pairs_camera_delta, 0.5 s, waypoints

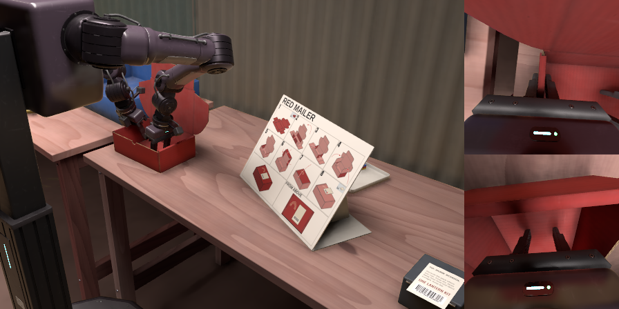R -256 -3 1574, -17 81 56, -66 34 -68, 45. L -342 -79 1689, 27 68 69, 75 30 -59, 14. Base. Camera 724, 1 -89 -45

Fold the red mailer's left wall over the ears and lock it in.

R: position x=+1 y=+10 z=+2 rotation rx=-0.2 ry=+0.1 rz=-0.2 grip=-1 | L: position x=+1 y=-4 z=-2 rotation rx=+0.6 ry=+0.1 rz=-0.1 grip=-5 | base forward=+0 left=+0 turn_left=+0.0
